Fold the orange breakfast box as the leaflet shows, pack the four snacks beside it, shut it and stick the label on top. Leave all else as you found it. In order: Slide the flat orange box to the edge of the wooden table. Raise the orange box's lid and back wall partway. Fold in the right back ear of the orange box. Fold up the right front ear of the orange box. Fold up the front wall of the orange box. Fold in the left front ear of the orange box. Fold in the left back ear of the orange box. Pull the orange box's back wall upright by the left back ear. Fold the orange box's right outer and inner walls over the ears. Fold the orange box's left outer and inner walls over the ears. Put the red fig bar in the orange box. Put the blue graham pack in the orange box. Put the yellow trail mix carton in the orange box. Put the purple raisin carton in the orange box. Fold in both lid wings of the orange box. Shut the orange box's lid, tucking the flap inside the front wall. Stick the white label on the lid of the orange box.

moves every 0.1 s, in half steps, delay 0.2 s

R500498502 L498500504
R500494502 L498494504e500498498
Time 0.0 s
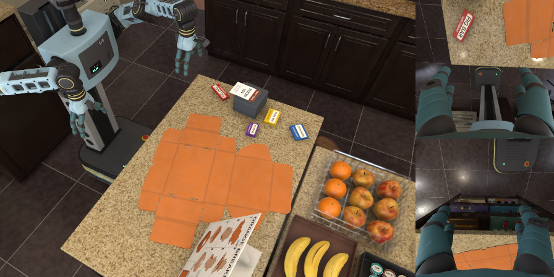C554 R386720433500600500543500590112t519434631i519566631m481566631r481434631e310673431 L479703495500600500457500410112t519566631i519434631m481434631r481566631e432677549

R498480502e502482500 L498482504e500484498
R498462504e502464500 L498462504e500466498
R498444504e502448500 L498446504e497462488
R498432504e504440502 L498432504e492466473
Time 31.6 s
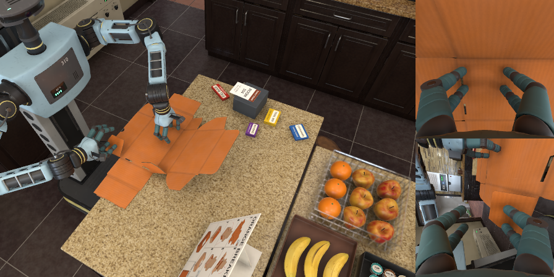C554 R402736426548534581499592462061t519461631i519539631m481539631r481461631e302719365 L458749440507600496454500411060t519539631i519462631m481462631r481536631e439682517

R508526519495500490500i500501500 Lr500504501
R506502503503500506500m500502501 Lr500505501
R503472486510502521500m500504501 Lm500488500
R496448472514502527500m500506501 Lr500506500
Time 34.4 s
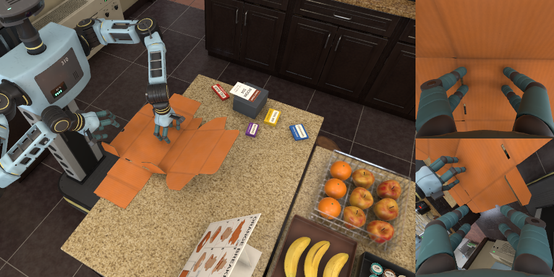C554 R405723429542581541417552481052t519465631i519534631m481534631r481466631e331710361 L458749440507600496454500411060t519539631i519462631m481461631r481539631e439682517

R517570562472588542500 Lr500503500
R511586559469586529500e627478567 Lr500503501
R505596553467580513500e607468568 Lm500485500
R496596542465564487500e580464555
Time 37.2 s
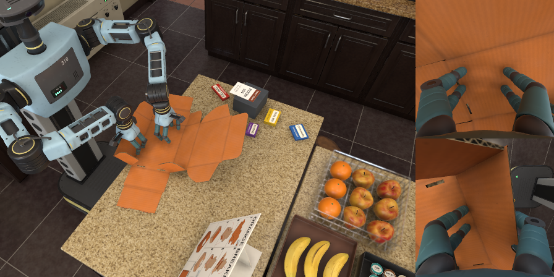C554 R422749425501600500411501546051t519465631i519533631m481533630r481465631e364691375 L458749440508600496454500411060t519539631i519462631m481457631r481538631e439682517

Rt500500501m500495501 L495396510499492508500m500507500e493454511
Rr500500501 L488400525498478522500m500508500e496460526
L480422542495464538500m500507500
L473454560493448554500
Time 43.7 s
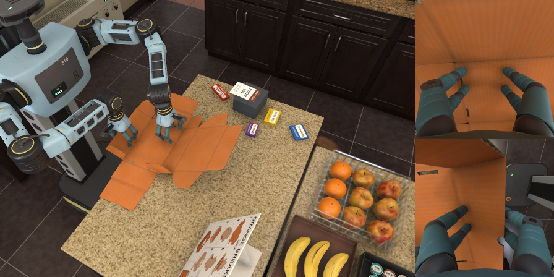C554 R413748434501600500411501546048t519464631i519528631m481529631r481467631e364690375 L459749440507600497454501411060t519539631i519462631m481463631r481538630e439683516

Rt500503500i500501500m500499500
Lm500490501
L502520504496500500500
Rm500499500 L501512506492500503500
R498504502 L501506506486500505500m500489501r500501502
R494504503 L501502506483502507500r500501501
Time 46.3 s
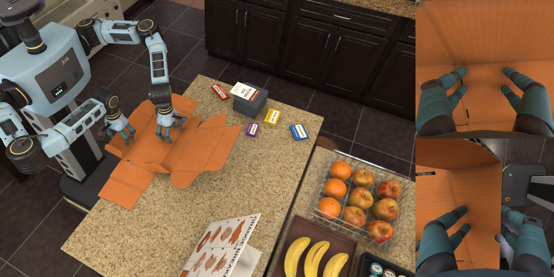C554 R410748435502600500411502546050t518463631i519529631m481529631r481465631e363690374 L460749440506600495454498411060t519539631i519462631m481459631r481538631e439684517

R508464481474490450500i500505500m500506500r500499500 L500524502502500496500
R518456475481492460500m500506500
R533452471491496483500m500504500 Lm500502500
R549454464505500510500 Lr500501502
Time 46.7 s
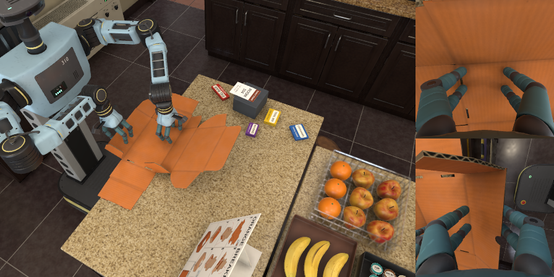C554 R411744433526596488413529540050t518466631i519533631m481533631r481466631e361686373 L460749440506600494454497411060t519539631i519462631m481459631r481538631e439684517

R562462459513500531500 Lm500502500
R562480461518500542500 Lm500503500
R555504465520498542500i500496499m500497500
R536532473517500534500 Lm500503501
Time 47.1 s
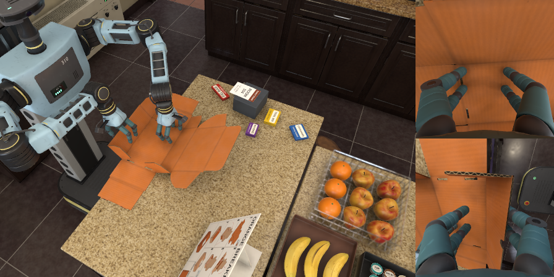C554 R420736427518598492411520540055t518466631i519538631m481538631r481466631e360683373 L460749440506600494454497411060t519539631i519462631m481460631r481539631e439684517

R522556482512500523500i500494499m500495500 Lm500503501r500500502
R507566491507500513500i500493500m500494501
R502566496503500506500i500493500m500493501 Lm500504501
R500556498i500493500
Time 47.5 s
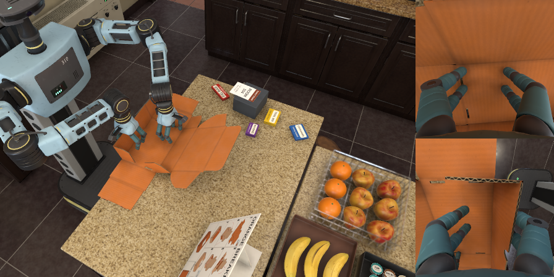C554 R424741424502600499409502541055t518466631i519538631m481538631r481466631e364686375 L460749440506600494454497411060t519539631i519462631m481460631r481539631e439684517

R500548498i500494500m500494500
R502536498 L500520500m500505501
L500510500
Rt500499500i500499500 L500480500m500505500
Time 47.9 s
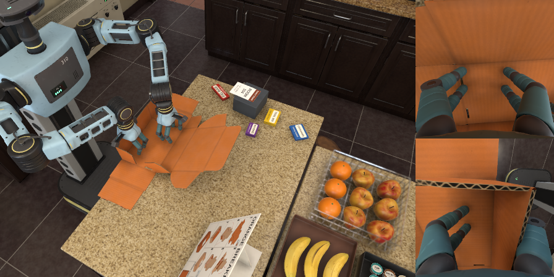C554 R424749424501600500409501541048t518467631i519531631m481532631r481466631e364690375 L460749440506600494454497411060t519539631i519462631m481460631r481539631e439684517

L498446502m500505500
Ri500501500m500500499 L495408506502494502500
Rt500497501i500502500m500501500 L491390515499486512500m500499500r500499499
Ri500503500 L481408532495470530500m500497499
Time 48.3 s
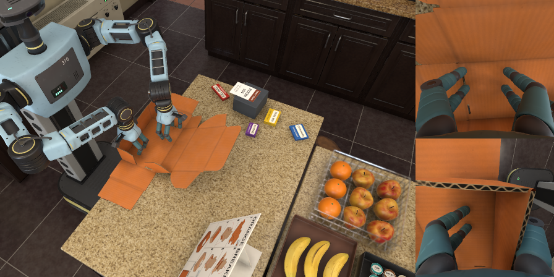C554 R424749423502600500409502541046t518468630i519530631m481531631r481467631e364690375 L459742441507600495454499411060t519539631i519462631m481465632r481539633e439681518

Rt500496501m500502500r500498501 L472438550494454546500r500500498
Ri500503500m500502500r500498501 L464468565493440560500
Rt501496501m500502500 L459486575490432567500m500499500
Rm500502500r500497501 L457494579490430571500e507532609
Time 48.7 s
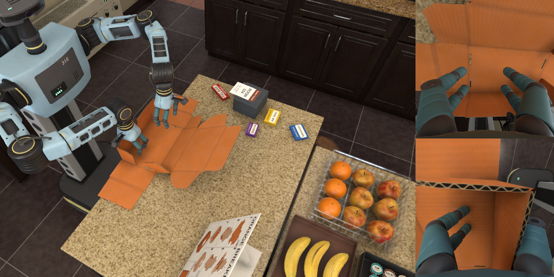C554 R424749424502600500409502541049t518467631i519533631m481533631r481467631e364690375 L456730446491599492472490405060t519539631i519462631m481462631r481538632e439677522

Rt501495502 L455498580490428573500
L455498580490428573500
Rt500495501i500501501 L453500580490428573500
Rt500494501 L457500575490434567500
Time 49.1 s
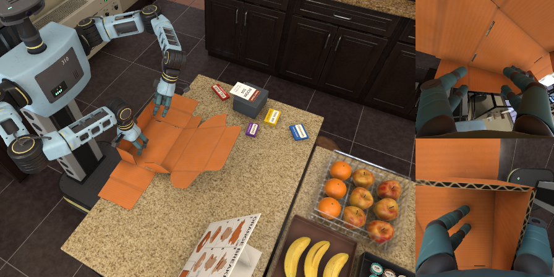C554 R424749424502600500409502541051t519467631i519534631m481534631r481466631e364690375 L448728459460588475517480403060t519539631i519462631m481461631r481539631e440682540

L462500563493442560500
Ri500499500r500499500 L472500546494458544500i500499501
L482500527497474530500
L493500511
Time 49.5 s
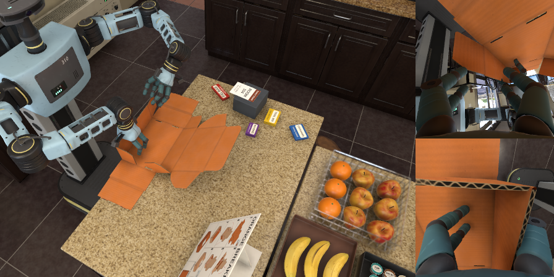C554 R424749424502600499409503541052t519467631i519536632m481535631r481465632e364690375 L439727471445567450560490420060t519539631i519462631m481461631r481539631e433690565

Rt499493501r500500499
Ri500499500
Rt499493500m500499500r500501500
R500518498t500493500i500498500r500501500
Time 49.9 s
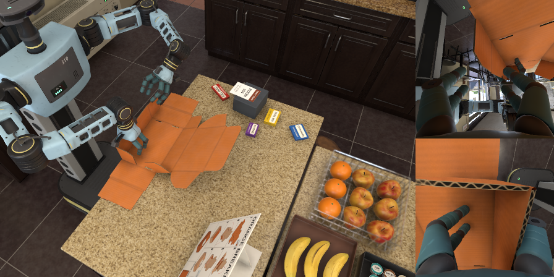C554 R424749424502600499409502541052t518467631i519535631m481535631r481465631e364690375 L438727473443563447564494424061t519539631i519461631m481461631r481539631e431691567

hold
L502514500500498500500
Rt500493501 L506538501
L514560497
L525572492
Rr500502501 L540562481
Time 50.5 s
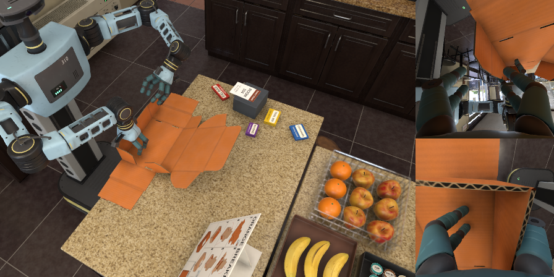C554 R424749424502600499409502541051t518466631i519534631m481534631r481465631e364690375 L439729473443563446565493424061t519539631i519461631m481461631r481539631e431692568

L557542471e524506452
Ri500500499 L566520456
Rr500502500 L567504442
L555496426
